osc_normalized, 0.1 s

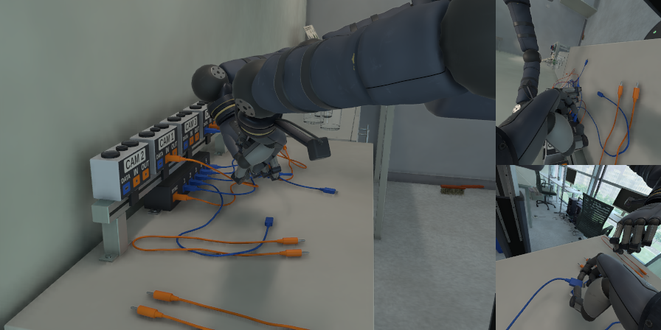R 401 94 82, -30 -18 -94, -63 78 5, 4, tips 18 33 105, 18 60 108, 7 44 65, -10 42 58, -21 41 53. L 408 229 133, 49 -18 -85, 25 97 -6, 12, tips 17 -28 107, 18 -66 108, 6 -44 74, -10 -40 66, -22 -39 60. Base. Camera 198 952 397, 26 -91 -31, -96 -28 1

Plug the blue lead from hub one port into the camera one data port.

[0.028, 0.027, 0.019, 0.001, 0.000, -0.201, 1.00, 0.000, 0.000, 0.000, 0.000, 0.000, 0.000, 0.000, 0.000, 0.000, 0.000, 0.000, 0.000, 0.000, 0.000, 0.000, -0.003, -0.055, -0.011, -0.016, -0.026, -0.039, 0.76, 0.000, 0.000, 0.000, 0.000, 0.000, 0.000, 0.000, 0.000, 0.000, 0.000, 0.000, 0.000, 0.000, 0.000, 0.000, 0.000, 0.000, 0.000]
